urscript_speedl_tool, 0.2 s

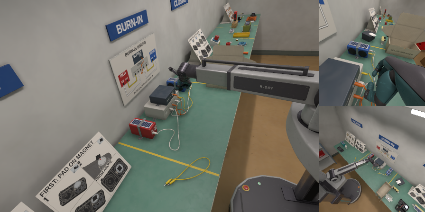R 43 618 1036, -44 89 13, 58 17 80, 4, tips 17 31 104, 18 64 105, 6 36 86, -9 31 78, -18 32 70. Base. Camera 785, -9 58 81, 99 15 0

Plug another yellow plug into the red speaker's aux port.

speedl(in_tool([0.001, -0.013, 0.003, -0.01, -0.01, -0.01]), a=5)
rq_move(244)
set_thumb([0.000, 0.000, 0.000])
set_index([0.000, 0.000, 0.000])
set_middle([0.000, 0.000, 0.000])
set_ring([0.000, 0.000, 0.000])
set_little([0.000, 0.000, 0.000])
set_base([-0.031, -0.043, 0.00])
